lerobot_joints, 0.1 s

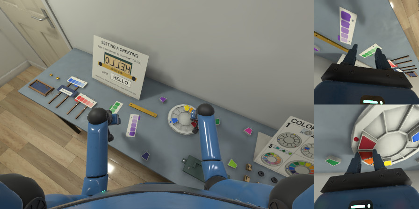R joints 1 3 95 -4 -79 13, 524 -236 34, 32 -7 -95, 23 97 0, 36. L joints 3 -6 118 0 -90 4, 467 236 109, 36 2 -93, -11 99 -2, 53. Torso joints 735. Base. Head 0 57. Camera 99 0 848, 54 0 -84, 0 -100 0
{"right_j1.pos": 0.7, "right_j2.pos": 2.7, "right_j3.pos": 95.1, "right_j4.pos": -3.9, "right_j5.pos": -79.3, "right_j6.pos": 12.8, "right_grip.pos": 38, "left_j1.pos": 3.0, "left_j2.pos": -6.2, "left_j3.pos": 117.7, "left_j4.pos": 0.0, "left_j5.pos": -90.2, "left_j6.pos": 3.5, "left_grip.pos": 56, "t1.pos": 735.4, "forward.pos": 0.0, "left.pos": 0.0, "turn_left.pos": 0.0, "pan.pos": 0.0, "tilt.pos": 57.0}

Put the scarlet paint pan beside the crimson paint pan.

{"right_j1.pos": 0.7, "right_j2.pos": 2.9, "right_j3.pos": 94.6, "right_j4.pos": -4.0, "right_j5.pos": -79.1, "right_j6.pos": 12.9, "right_grip.pos": 27, "left_j1.pos": 3.0, "left_j2.pos": -6.1, "left_j3.pos": 117.5, "left_j4.pos": 0.0, "left_j5.pos": -90.2, "left_j6.pos": 3.6, "left_grip.pos": 56, "t1.pos": 735.3, "forward.pos": 0.1, "left.pos": 0.1, "turn_left.pos": 0.0, "pan.pos": 0.1, "tilt.pos": 57.0}
